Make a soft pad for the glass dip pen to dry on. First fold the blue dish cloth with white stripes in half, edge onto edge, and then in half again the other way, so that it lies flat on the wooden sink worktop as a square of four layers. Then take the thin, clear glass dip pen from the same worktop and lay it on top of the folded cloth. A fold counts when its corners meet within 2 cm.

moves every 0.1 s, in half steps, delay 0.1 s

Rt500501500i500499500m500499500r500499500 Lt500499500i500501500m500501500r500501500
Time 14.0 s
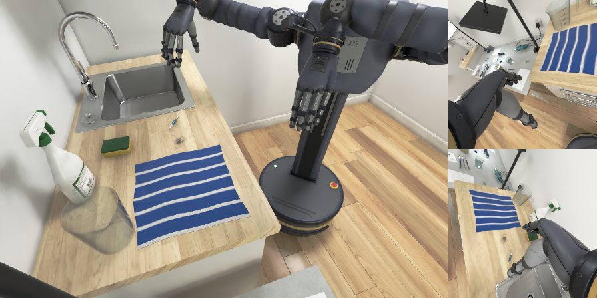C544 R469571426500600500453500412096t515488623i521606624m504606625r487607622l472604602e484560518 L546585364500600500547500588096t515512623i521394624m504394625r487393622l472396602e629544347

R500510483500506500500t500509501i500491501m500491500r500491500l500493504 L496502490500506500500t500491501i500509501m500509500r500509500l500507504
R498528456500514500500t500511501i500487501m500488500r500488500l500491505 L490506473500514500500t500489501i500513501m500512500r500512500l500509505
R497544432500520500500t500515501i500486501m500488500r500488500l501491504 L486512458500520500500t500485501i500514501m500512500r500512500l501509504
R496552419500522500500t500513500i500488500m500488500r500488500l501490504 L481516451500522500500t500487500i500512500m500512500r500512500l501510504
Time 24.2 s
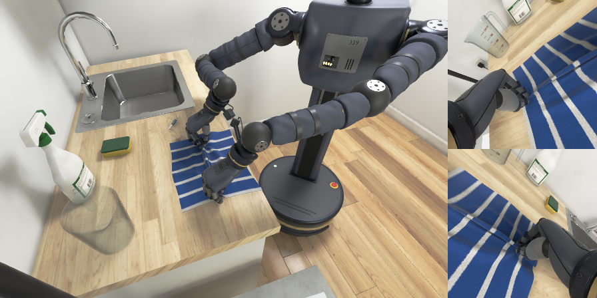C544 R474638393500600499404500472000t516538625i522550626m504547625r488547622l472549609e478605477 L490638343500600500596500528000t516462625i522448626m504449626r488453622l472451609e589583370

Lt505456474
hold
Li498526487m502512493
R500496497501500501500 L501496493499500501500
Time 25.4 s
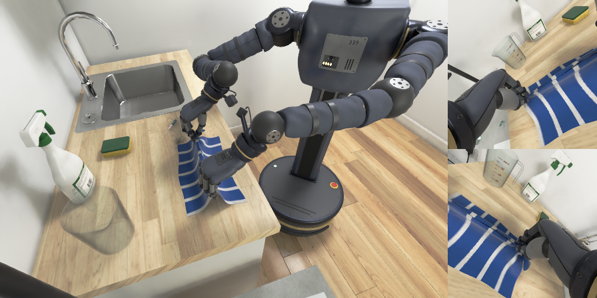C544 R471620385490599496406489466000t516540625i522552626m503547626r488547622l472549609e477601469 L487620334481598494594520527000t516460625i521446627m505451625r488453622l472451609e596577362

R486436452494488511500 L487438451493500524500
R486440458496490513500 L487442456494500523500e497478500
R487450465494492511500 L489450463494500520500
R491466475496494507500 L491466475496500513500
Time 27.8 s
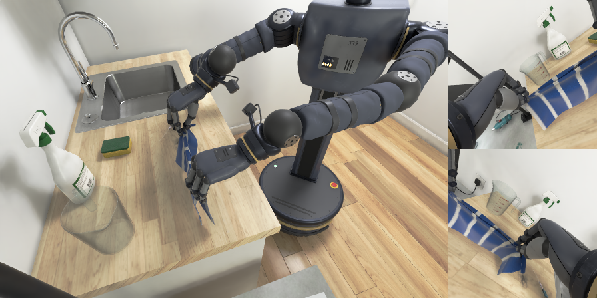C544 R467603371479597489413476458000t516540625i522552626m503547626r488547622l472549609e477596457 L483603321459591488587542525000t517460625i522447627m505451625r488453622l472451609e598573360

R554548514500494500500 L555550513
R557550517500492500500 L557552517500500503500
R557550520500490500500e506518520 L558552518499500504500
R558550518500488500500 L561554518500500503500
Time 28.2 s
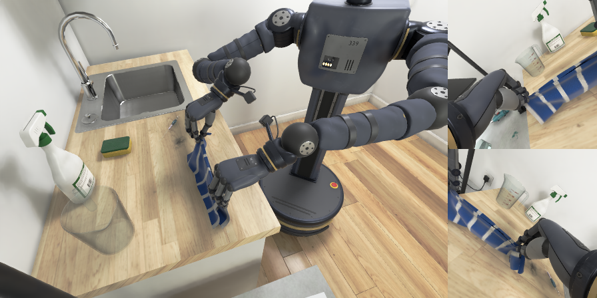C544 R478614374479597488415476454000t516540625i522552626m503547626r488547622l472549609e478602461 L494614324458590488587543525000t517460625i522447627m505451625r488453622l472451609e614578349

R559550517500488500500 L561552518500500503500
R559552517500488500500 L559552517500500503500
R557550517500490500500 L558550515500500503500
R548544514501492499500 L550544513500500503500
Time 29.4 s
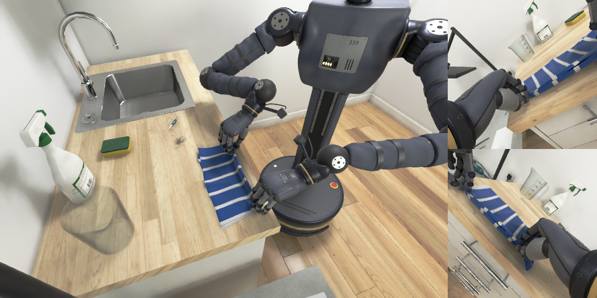C544 R502636381481597486421476443000t516542623i520557625m504554624r488556622l471559610e483613466 L518636331455588487585547525000t516459623i523444626m504445625r487443622l473443610e641598345

Rt500493501i501504500m500507501l501504500 Lt499507501i498496499m500496500l501496499
Rm500501500 Lt500501500i499501499m500499500
Rt500501500m500499500l500502500 Lm500501500
Ri499499500 Lm500501500l500499500
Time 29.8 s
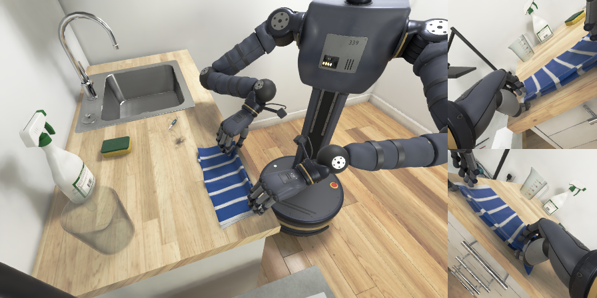C544 R502636382481597486421476443021t515529624i522565625m504565625r487565622l473567609e483613466 L518636331455588487585547525021t515471624i521435625m504435625r487435622l473434609e640598345

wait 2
R508480503 L507480501
R514458503e496488479 L514458506
R514452500e494484475 L520450508
R508456497500498500500t500495500i500505500m500505500r500505500l500505500 L520454514500498500500t500505500i500495500m500495500r500495500l500495500
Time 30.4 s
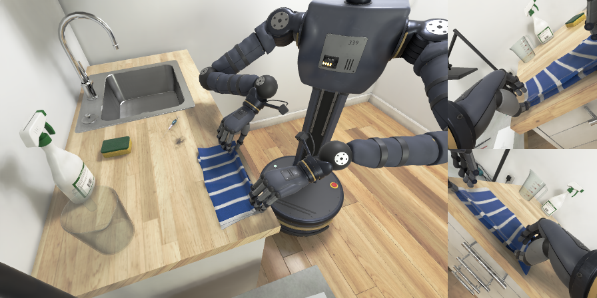C544 R503631382481597486421476443020t515529624i521564625m504565625r487565622l472567609e483612463 L520631331455588487585547525021t515471624i521435625m504435625r487435622l473433609e642596344

R497466494500492500500t500487500i500513500m500513500r500513500l500513500 L516468516504490496500t500513500i500487500m500487500r501489500l500487500
R487478490500484497500t500483500i500517500m500517500r500513500l500514500 L509480514508478491500t500517500i500483500m500484500r500483500l500485500e493494499
R477486486499480496500r500512500l501510500 L506486517511472489500m500487500r500488500e482498501
R472490483499480496500r500507500l500506500 L506488520511470489500i500494500r500493500l500494500e475500503
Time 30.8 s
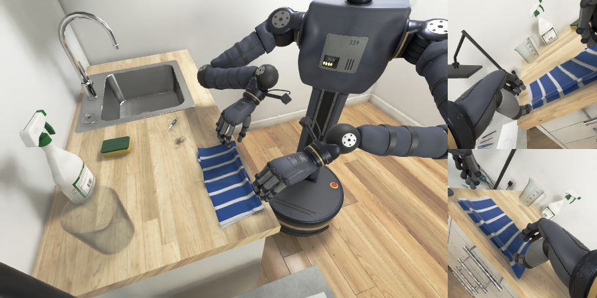C544 R503624380482597485425477438043t515518625i521576625m504576625r487576622l472578609e481608462 L523624334459590486584543534043t515482624i521424625m504424625r488424622l472422609e644593343

R472492480499480496500l500504500 L506490523511470489500m500498500l500497500
R472492477497480494500 L507490521511470489500
R472494477497480494500 L504494521511470489500
R472496477499480496500 L500496523511470489500
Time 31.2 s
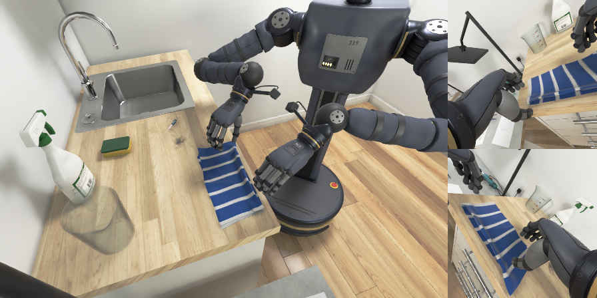C544 R497622376489598481435479427056t515511624i521582625m504582625r487582622l472585609e478604469 L525622339470594486576532556056t515489624i521418625m504418625r488418622l472415609e638593344

R474498477499478496500 L497496523511470489500
R479498476500476494500 L496498521511470491500
R480500477503472494500 L493500521510474496500
R482500479503468494500 L492500520508476500500
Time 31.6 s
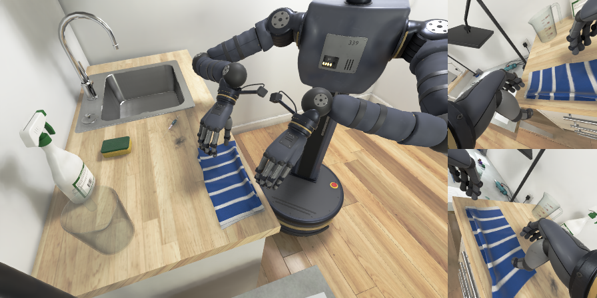C544 R492621371496598480447481417056t515511624i521582625m504582625r487582622l472585609e476600473 L525621344480597489563521575056t515489624i521418625m504418625r488418622l472415609e628593346

R484500479504466493500 L490500518507474501500
R486500477504466493500 L489502520507474501500e462498516
R487502479504468493500 L486504523510476501500
R489506477504468493500 L485504521510476501500
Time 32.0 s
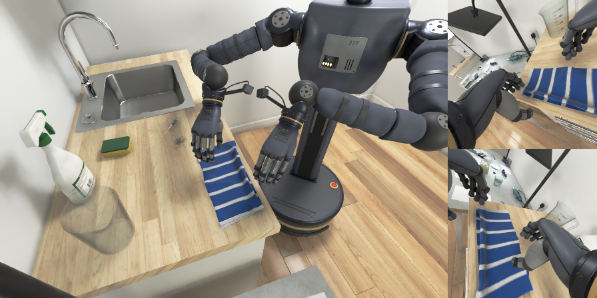C544 R489621366506598483469486406056t515511624i521582625m504583625r487582622l472585609e475598473 L523621348481598492547517587056t515489624i521418625m504418625r488418622l472415609e620594349

R489504477504466493500 L483504520507476501500
R490504479506466494500 L484504518507476501500
R493506482506466494500 L484506518508476503500e465490518
R496508482504466493500 L483508517508474503500e465478516
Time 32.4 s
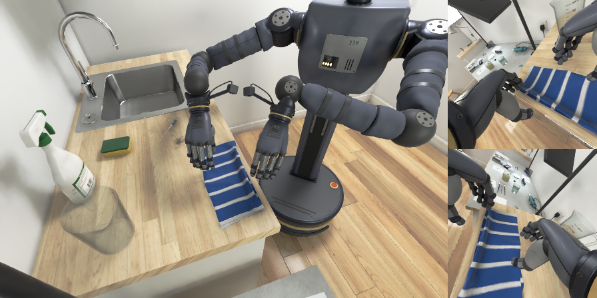C544 R486622361514598490493491401056t515511624i521582625m504583625r487582622l472585609e476598467 L519622353481598495530511595056t515489624i521418625m504418625r488418622l472415609e612595354

R494510480503466494500 L482510518506474503500e463476517
R493512479503468497500 L479512518503476503500e463478520
R496516479503468497500 L477516517503474503500e462480524
R500520480504466496500 L476520516504474504500e458482528
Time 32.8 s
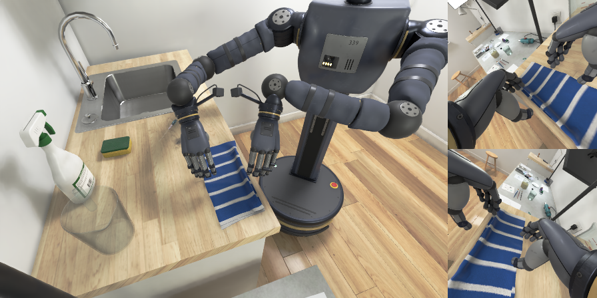C544 R485625357521598498519494402056t515511624i521582625m504583625r487582622l472585609e478598457 L515625357480598495510507599056t515489624i521418625m504418625r488418622l472415609e604590358

R503522483504466496500 L476522516503474506500e463484528
R503520486503470497500 L479518513501476504500e466486528
R501512493503482500500 L487510507500486503500e479492518
R501502499 Le496496504
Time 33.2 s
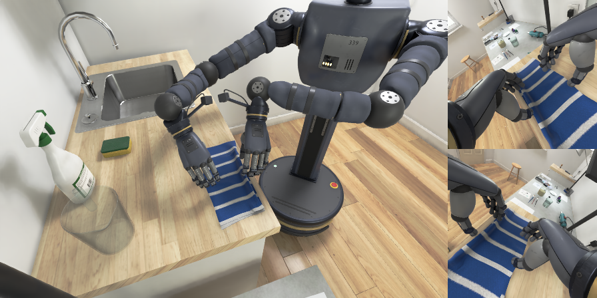C544 R485629353523597506542495409056t515511624i521582625m504583625r487582622l472585609e481599446 L510629360477597493490505599056t515489624i521418625m504418625r488418622l472415609e595586364

hold
hold
R504520499 L506498497
R508540497 L508498497e507490490
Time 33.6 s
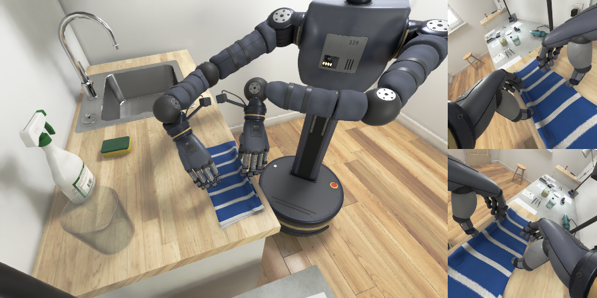C544 R486630353523597507545496411056t515511624i521582625m504583625r487582622l472585609e481598445 L509630360477597493488505599056t515489624i521418625m504418625r488418622l472415609e595586365

R508538497 L508500497e503484492
R507526499 L507498499e504486493
R514518503 L514498503e507490490
R524510507 L523498506e514500486
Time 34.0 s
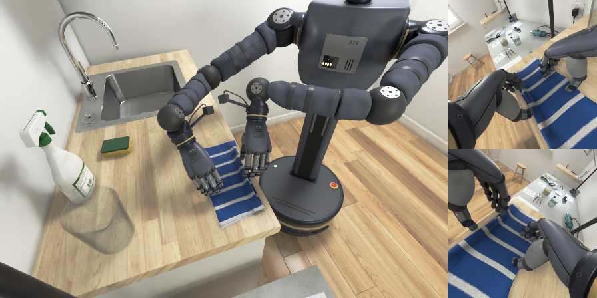C544 R487637353523597507544496411056t515511624i521582625m504583625r487582622l472585609e483601445 L511630360477597493489505599056t515489624i521418625m504418625r488418622l472415609e596583363

R537508514500500500500r500501500 L537500511e523504480
R551506517 L551502514
R557506517 L555500515
R557506517 L555500515
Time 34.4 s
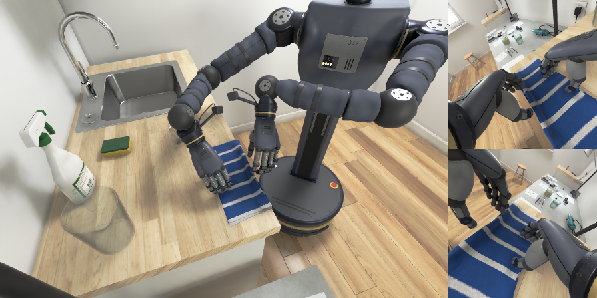C544 R495638355523597506544495411056t514511624i521582625m504582625r487583622l472585609e482604449 L519629362477597492489505599056t515489624i521418625m504418625r488418622l472415609e601584359

R554506517e496506521 L552502515
R548506517 L545502514e524494482
R531506511 L525500508501500499500e516488487
hold
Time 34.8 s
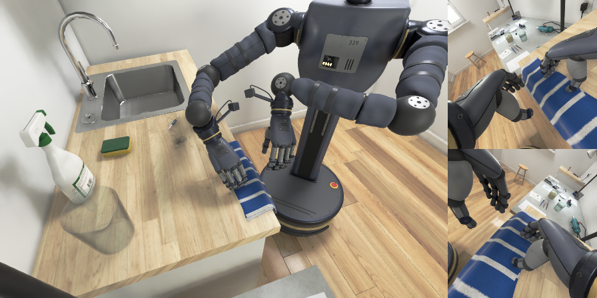C544 R506638358522597506544496411056t515511624i521582625m504583625r487583622l472585609e481605453 L530630366477597493489505599056t515489624i521418625m504418625r488418622l472415609e608585354

Rt501501500 L499500499
hold
L500500500
hold
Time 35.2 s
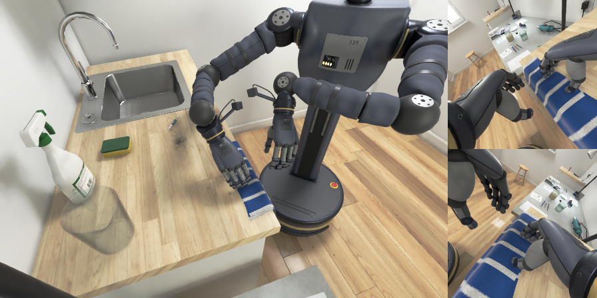C544 R507638359523597506544496411056t515511624i521582625m504583625r488583622l472585609e481605454 L531629366477597493489505599056t515489624i521418625m504418625r488418622l472415609e608584353

hold
hold
hold
hold
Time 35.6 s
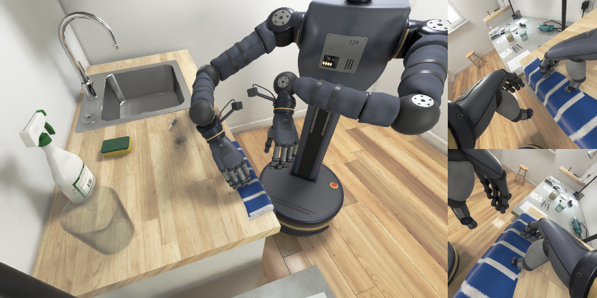C544 R507638359523597506544495411056t515511624i521582625m504583625r488583622l472585609e481605454 L531629366477597493489505599056t515489624i521418625m504418625r488418622l472415609e608584353

Rr500500499
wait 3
Rr500499501
R508506503 L507500501e503494497
R523506508 L523500506e510482490
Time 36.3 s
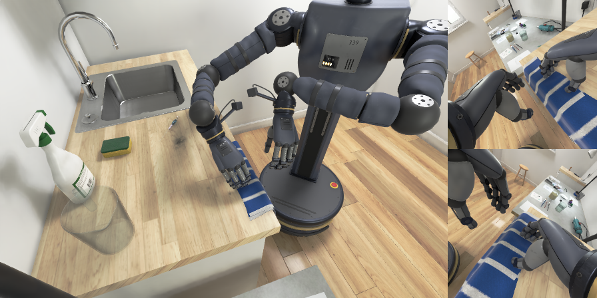C544 R507638359523597507545496411056t515511624i521582625m504583625r488583621l472585609e481605454 L531629366477597493489504599056t515489624i521418625m504418625r488418622l472415609e608584353

R527506510t500500501m499499501 L527500507e511476489
R518506507 L517500506
hold
Rr499501500
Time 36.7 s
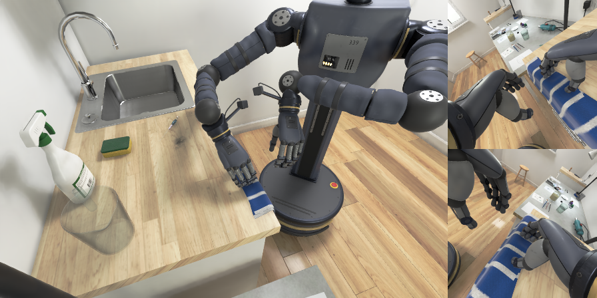C544 R512638360523597506544496411056t515511625i521582625m504582626r488582622l472585609e481606455 L536629367477597493489505599056t515489624i521418625m504418625r488418622l472415609e610580352

Rm501501500 L499502499
Rt499500499m501501499
hold
hold
Rr500500501
